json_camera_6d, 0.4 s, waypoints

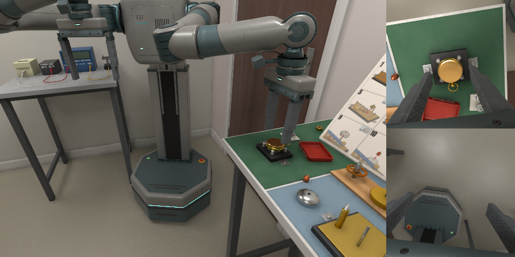R -316 -171 690, 2 87 49, -99 -3 10, 128. L 233 10 592, 1 87 49, -28 -47 84, 66. Camera 375, -2 -87 -49
{"right": {"position": [-0.316, -0.171, 0.690], "rotation": [-0.102, 0.492, -0.865, -0.995, -0.032, 0.099], "gripper": 0.128}, "left": {"position": [0.233, 0.010, 0.592], "rotation": [-0.960, 0.150, -0.237, -0.280, -0.468, 0.838], "gripper": 0.066}}

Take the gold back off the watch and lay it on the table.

{"right": {"position": [-0.316, -0.171, 0.689], "rotation": [-0.104, 0.492, -0.865, -0.994, -0.032, 0.101], "gripper": 0.128}, "left": {"position": [0.235, 0.034, 0.606], "rotation": [-0.960, 0.150, -0.237, -0.280, -0.468, 0.838], "gripper": 0.060}}
